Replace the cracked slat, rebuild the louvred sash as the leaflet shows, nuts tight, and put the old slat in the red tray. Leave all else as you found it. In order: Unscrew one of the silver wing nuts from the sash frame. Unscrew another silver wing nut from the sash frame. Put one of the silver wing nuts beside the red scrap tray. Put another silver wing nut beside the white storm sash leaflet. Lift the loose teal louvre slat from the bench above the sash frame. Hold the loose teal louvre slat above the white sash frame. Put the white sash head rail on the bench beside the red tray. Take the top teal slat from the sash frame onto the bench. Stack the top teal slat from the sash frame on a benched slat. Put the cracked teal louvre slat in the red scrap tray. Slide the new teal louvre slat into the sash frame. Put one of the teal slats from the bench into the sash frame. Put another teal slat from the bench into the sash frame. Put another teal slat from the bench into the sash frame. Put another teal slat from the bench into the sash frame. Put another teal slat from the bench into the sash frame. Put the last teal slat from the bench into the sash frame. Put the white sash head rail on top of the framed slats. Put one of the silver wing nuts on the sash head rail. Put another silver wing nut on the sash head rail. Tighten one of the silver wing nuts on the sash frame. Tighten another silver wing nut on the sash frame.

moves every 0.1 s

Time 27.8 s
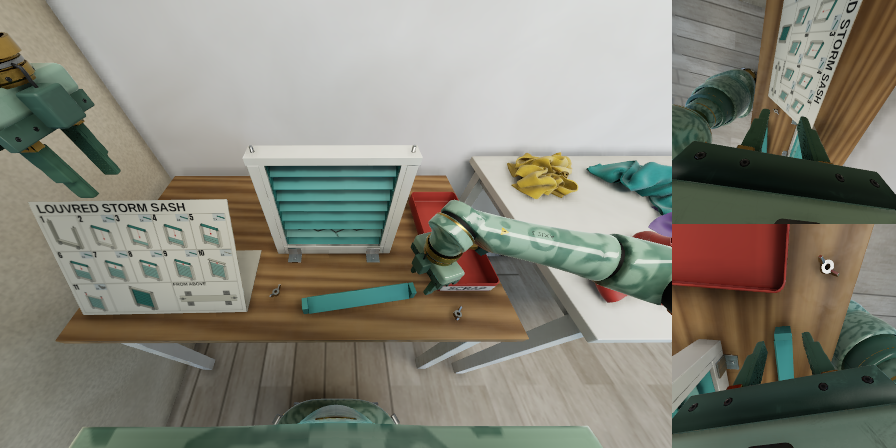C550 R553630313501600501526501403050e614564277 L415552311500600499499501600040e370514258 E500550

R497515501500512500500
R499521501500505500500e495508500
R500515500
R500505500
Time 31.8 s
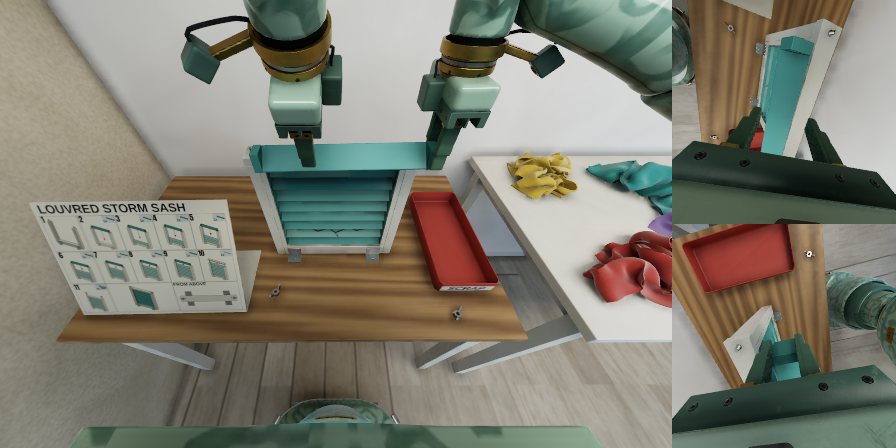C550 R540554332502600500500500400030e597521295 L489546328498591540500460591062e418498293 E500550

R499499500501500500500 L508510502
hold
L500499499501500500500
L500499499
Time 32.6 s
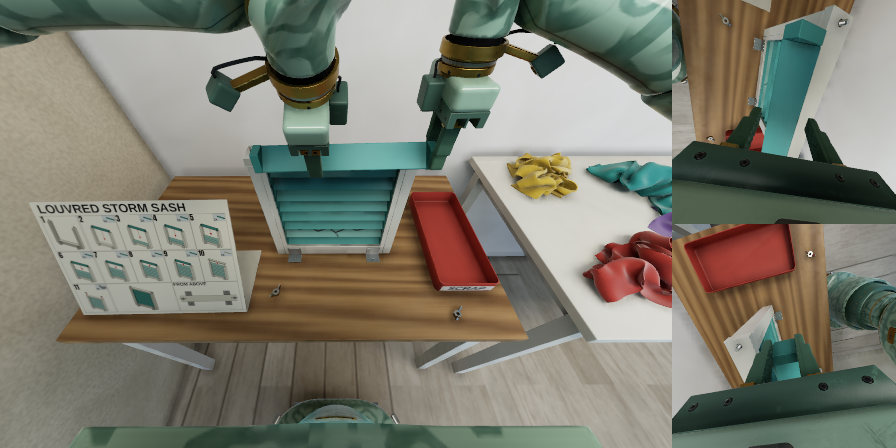C550 R540554332502600501500501400030e597521295 L490552330500591541499459591062e419502295 E500550

L499518507
L499511504
R500499499500500501500 L500504501
hold
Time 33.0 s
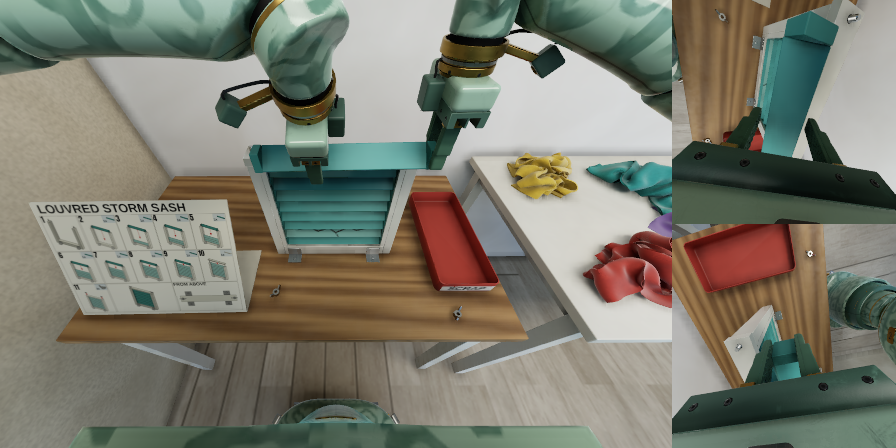C550 R540554332502600501500501400030e597521295 L490557332501591542499458591062e418505297 E500550

L500499499500500500460
L500499499500500500460
L500499499500500500460
L500499499500500500490
L500499499500500500490
L500500499500500500490
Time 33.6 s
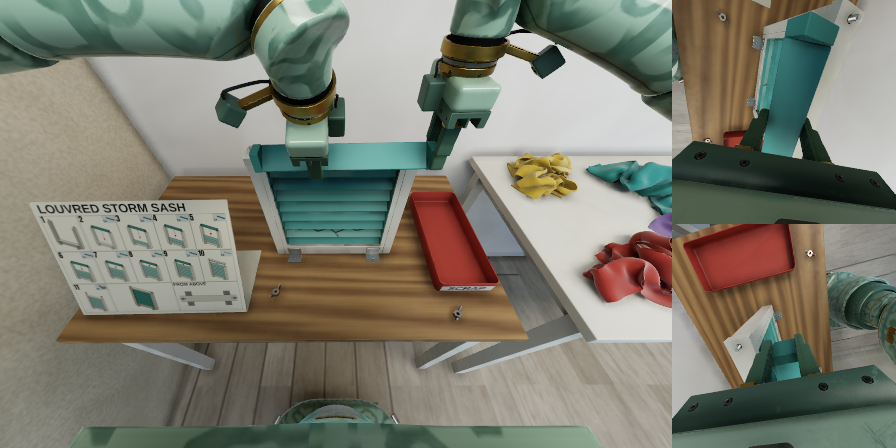C550 R540554332502600501500501400030e597521295 L490557332501591541499459591042e418505297 E500550

hold
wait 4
R500499499500500500521
hold
hold
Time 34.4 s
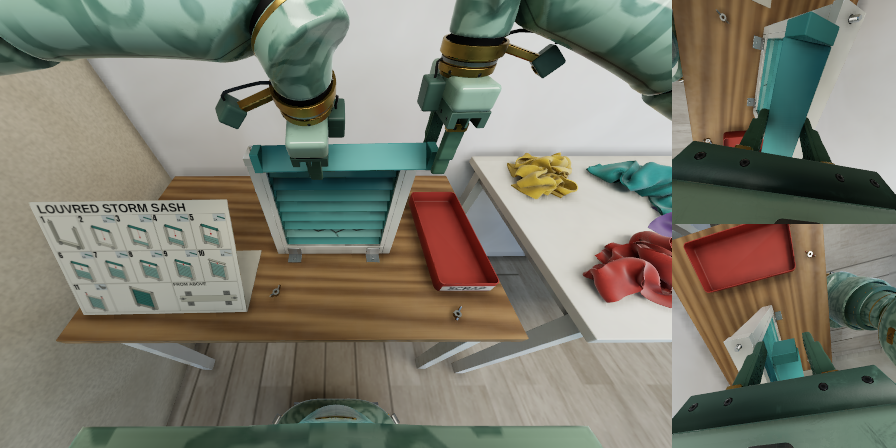C550 R540554331502600501500501400051e597521295 L490557332501591541499459591042e419505297 E500550

hold
L493498499
L480498498
L464498496
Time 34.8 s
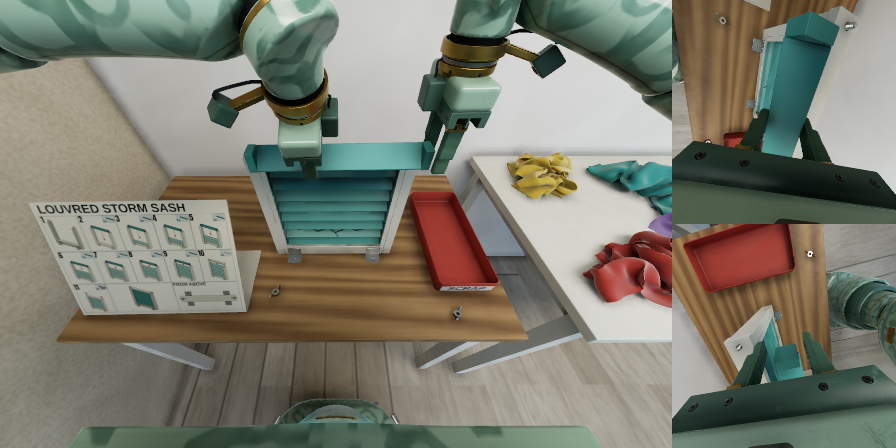C550 R540554331502600501500501400051e597521295 L486557331501591541499459591042e415505296 E500550

L451497495
R498500500500497500514 L445497495
R496500501500493500500 L443497495
R494499502500487500500 L443497494
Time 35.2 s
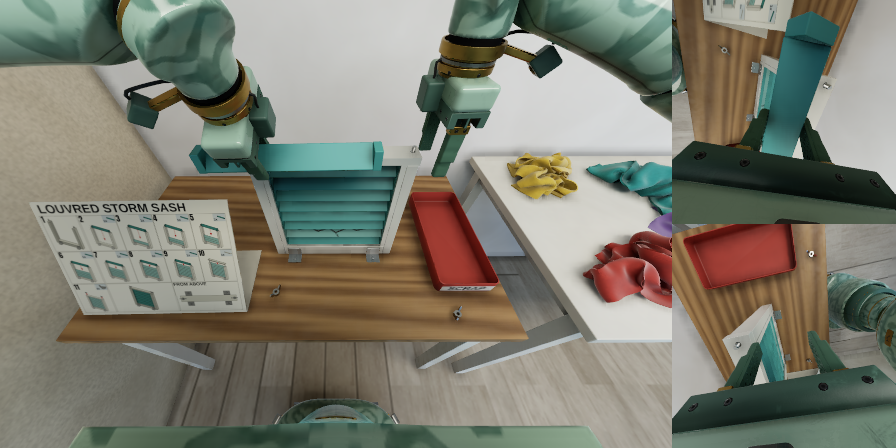C550 R539554332502600501505501400065e597521295 L465556330501591542499458591042e395508286 E500550

R491499504500480500500 L443497494
R487500505500472499500 L443497494500500501500
R484500507500465499500 L442497495
R481499508500460500500 L442497495500499501500
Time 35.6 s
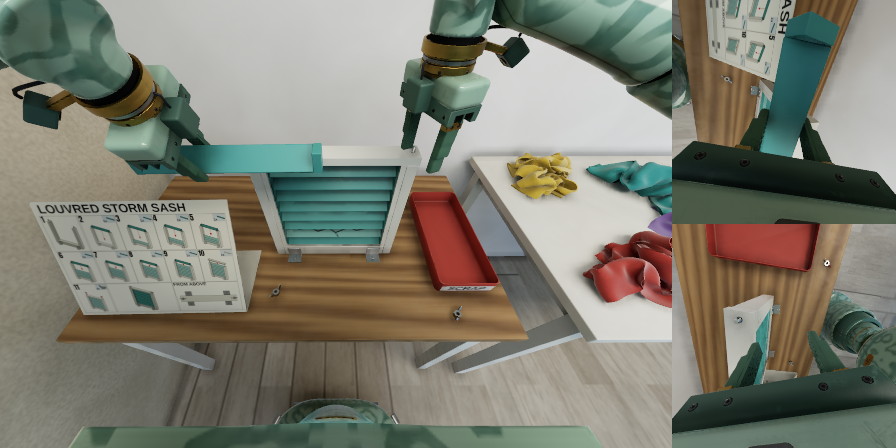C550 R534554334502600501543500410065e592518297 L441555327501591542499458591042e377513270 E500550

R479499510500456500500 L443497494
R479500510500454500500 L443498494
R478500510500454500500 L443497495500500501500
R478500510500453500500 L442497495
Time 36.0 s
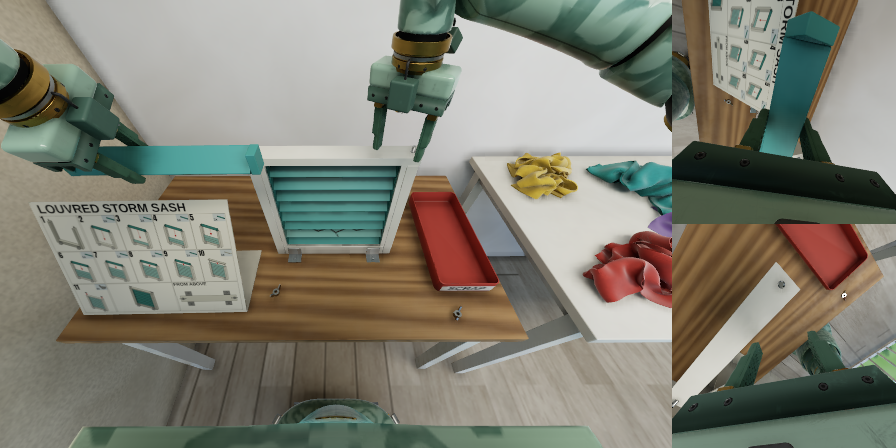C550 R525554339502600502589499455065e583514300 L417554325501591542500458591042e366521253 E500550

R478499510500453500500 L443497495
R479500510500453501500 L449498495499499501500
R479500509500453501500 L460498496
R479500510500453500500 L475498498
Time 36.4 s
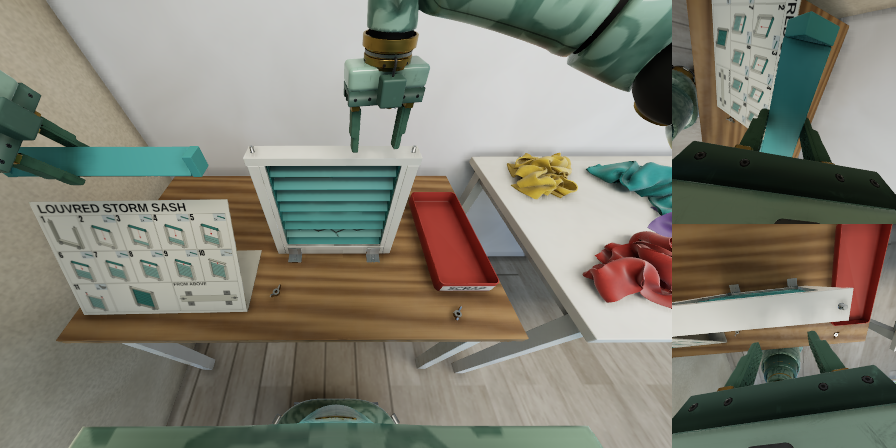C550 R516554343500600502598499522065e574511301 L397554323501591541500459591042e362528242 E500550

R479499510500453500500 L488498499
R478500509500454500500
R479500509500454500500
R480499509500455500500
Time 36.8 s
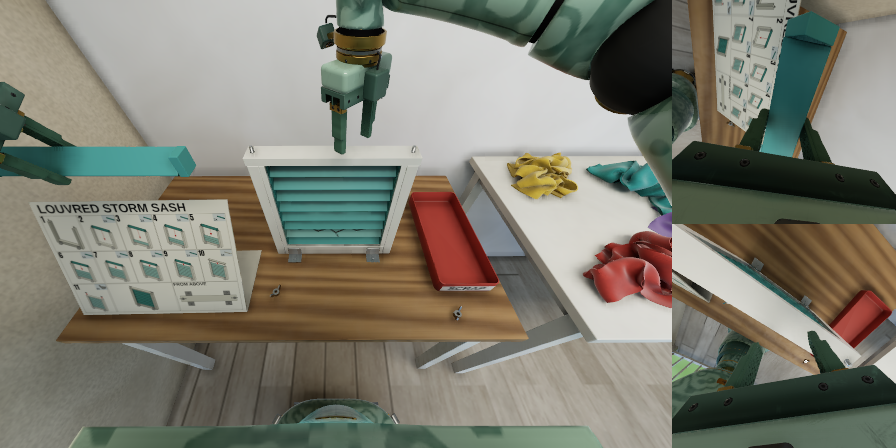C550 R506554347500600502561499579065e562509302 L393554323500591541500459591042e362529241 E500550

R481499509500459500500
R483500507500464500500
R486501505499471500500
R491505504500479500500
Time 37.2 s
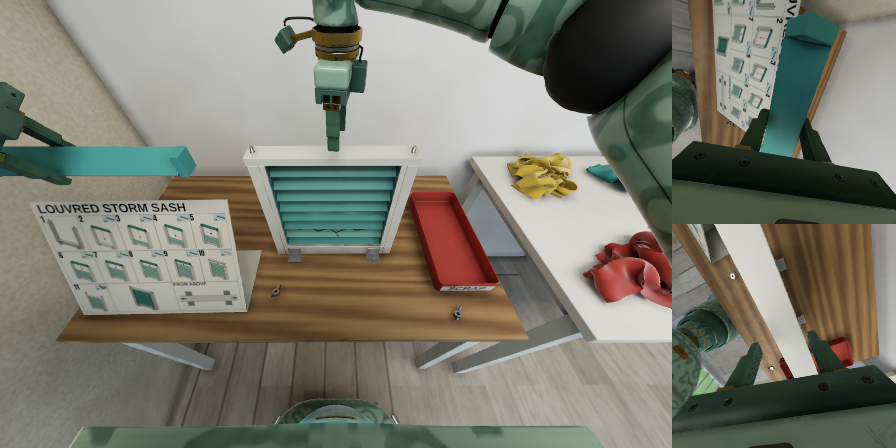C550 R499554351500600501513499599065e552509301 L393554323500591541500459591042e362529241 E500550

R495514502500487500500
R498515501500493500500
R499508500
hold
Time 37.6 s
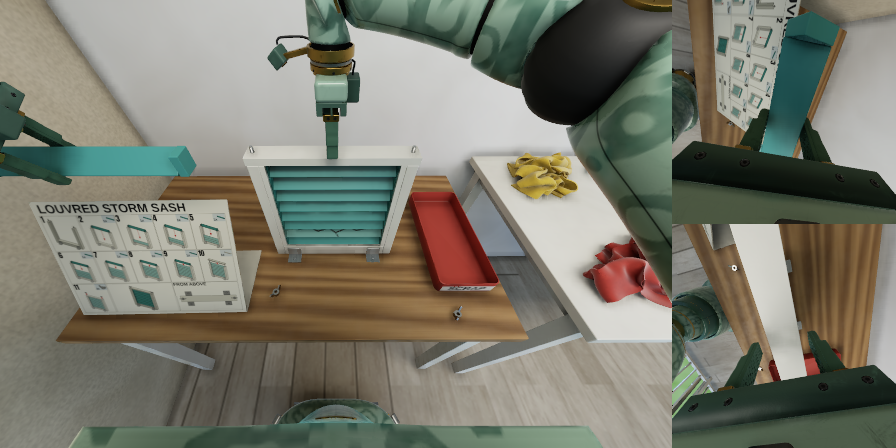C550 R498559351500600501500499600065e550512302 L393554323500591541500459591042e362529241 E500550

hold
hold
R501506500e503507503 Le500500500
R500512500
